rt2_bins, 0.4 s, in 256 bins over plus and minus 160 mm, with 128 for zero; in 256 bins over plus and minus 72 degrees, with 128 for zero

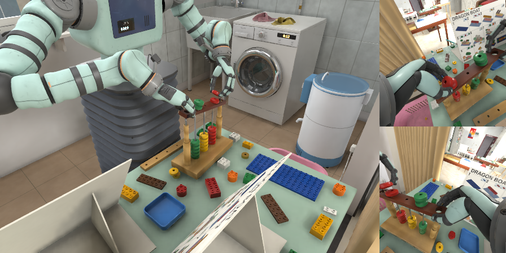R 404 -108 950, -2 50 -87, 100 3 0, 22, tips 14 21 105, 20 54 105, 6 57 105. L 396 56 947, -14 -48 -86, -99 5 14, 24, tips 13 -22 104, 20 -59 105, 6 -58 105. Base. Camera 832 -581 1320, -55 63 -55, 76 65 -3

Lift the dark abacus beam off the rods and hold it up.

0 128 128 128 128 128 128 231 127 128 128 128 128 128 128 128 128 130 122 128 155 124 126 229 128 128 129 128 129 128 128 128 128 128 128 128
